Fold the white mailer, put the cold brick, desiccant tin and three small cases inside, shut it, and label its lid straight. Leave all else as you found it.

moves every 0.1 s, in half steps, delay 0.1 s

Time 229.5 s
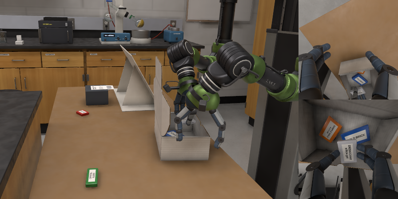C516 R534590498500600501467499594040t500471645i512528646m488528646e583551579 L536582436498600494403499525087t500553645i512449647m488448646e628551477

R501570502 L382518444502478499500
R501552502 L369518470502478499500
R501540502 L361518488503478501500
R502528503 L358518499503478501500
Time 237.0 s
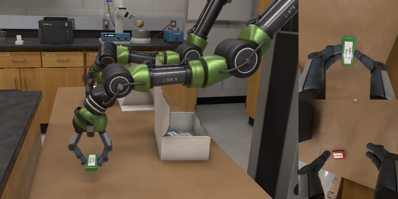C516 R442593565496599510566510425089t500446646i512553647m488552646e544543567 L463596433500600500401500489027t500522645i512477646m488478646e564527458

R410504511482494492500
R447502507486496496500
hold
R495498498497500502500
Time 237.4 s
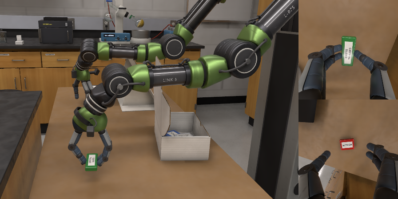C516 R428594567501600501569500427089t500446646i512553647m488552646e526533568 L463596433500600500401500489027t500522645i512477646m488478646e564527459

hold
R502498499
hold
R503510501t500505500i500495500m500494500 L512494498500502500500
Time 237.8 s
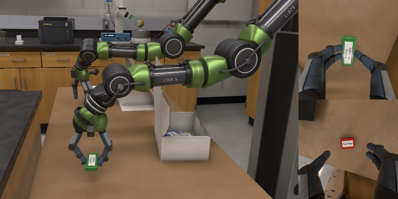C516 R427594566500600500569500427089t500446646i512553647m488552646e525532568 L464596433500600500401500489027t500522645i512477646m488478646e564527459

R503530501 L536490494500506500500
R504550503t500505500i500495500 L568484490500512500500
R504558503t500505500i500495500m500494500 L599476484500520500500
R504558503t500505500i500495500m500495500 L620470481500524500500
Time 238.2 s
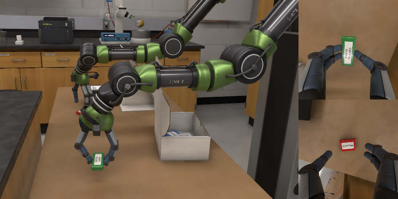C516 R427599567500600500569500427080t500451645i512548646m488547646e525532568 L470595432500600500400500493027t500522645i512477646m488478646e568531459

R503554501t500505500i500495500m500495500 L631468477500526500500
R503542501t500505500i500495500m500495500 L637468479500528500500
Rt500505500i500495500m500495500 L637468479500528500500
Rt500505500i500495500m500495500 L638468485502530499500
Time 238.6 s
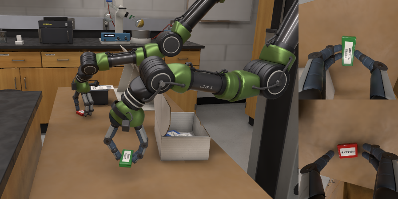C516 R427608567500600500569500427068t500457645i512542646m488541646e522530568 L491590429499600500400499508027t500522645i512477646m488478646e586542460

Rt500505500i500495500m500495500 L638468494501534497500
Rt500505500i500495500m500495500 L639468503501536497500
Rt500505500i500495500m500495500 L639468507499538498500t500487496m500514495
Rt500505500i500495500m500495500 L634470519501540497500
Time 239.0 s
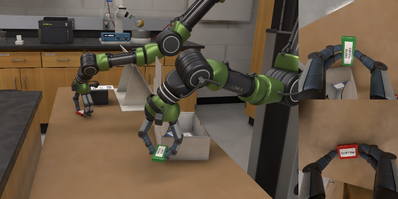C516 R427608567500600500569500427058t500462646i512538646m488536646e522530568 L513585428499600500403500526027t500522645i512477646m488478646e602548464

Rt500505500i500495500m500495500 L627470539501540497500
Rt500505500i500495500m500495500 L613474563502540499500
Rt500505500i500495500m500495500 L599478587502540499500
Rt500501500i500495500m500499500 L571482607502538499500
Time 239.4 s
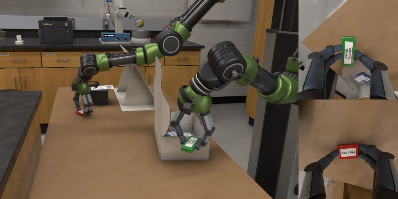C516 R427608567500600500569500427049t500467646i512533646m488532646e522530568 L533580435499600500412499547027t500522645i512478646m488479646e616551470

Ri500495500m500501500 L540486624501536497500
Rt500504499i500498500m500497500 L513490635501534497500
Rt500511498i500494499m500493499 L498492641501534497500
Rt500517496i500490498m500488498 L489494641502532499500
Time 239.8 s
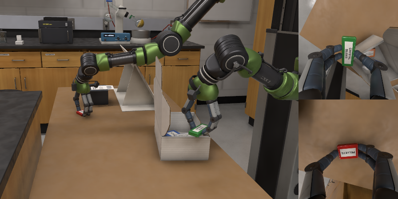C516 R427608567500600500569500427047t500467645i512532647m488532646e522530567 L540578455500600499423500564027t500522645i512478646m488479646e627551477

Rt500516496i500489498m500487498 L484498640503528501500
R503494501i500487497m500486497 L478502641503526501500
R502482499t500515496 L474504638503524501500
R502462499 L473508632503522501500
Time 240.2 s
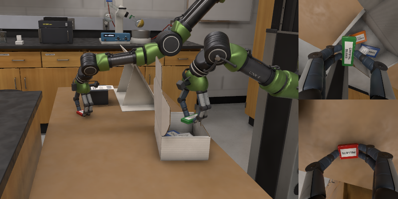C516 R427608567500600500569500427045t500470645i512531646m488531647e522530568 L537578477500600499435501576027t500522645i512478646m488479646e629551476

R502442499 L475516619503520501500
R503436501 L481532593503514501500
R503444501 L488550557
R504460500 L495568528501504502500
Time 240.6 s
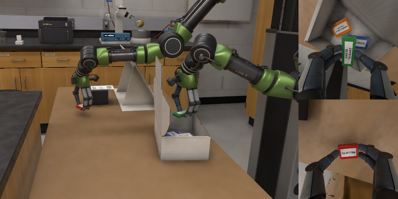C516 R427600567500600500569500427045t500470645i512531646m488531646e524531568 L533581495500600500443500582027t500522645i512478646m488479646e625551476

L499586510
R502488499 L501586502
L503572501
L503554501
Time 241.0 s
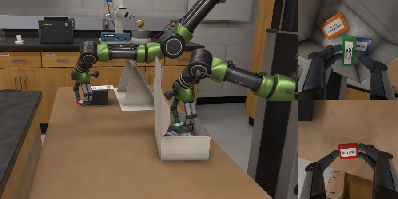C516 R427596567500600500569500427045t500470645i512531646m488531646e525532568 L532594498500600500444500583027t500522645i512478646m488479646e627551475

L503540501
L502530499
L502516499500500500500
hold
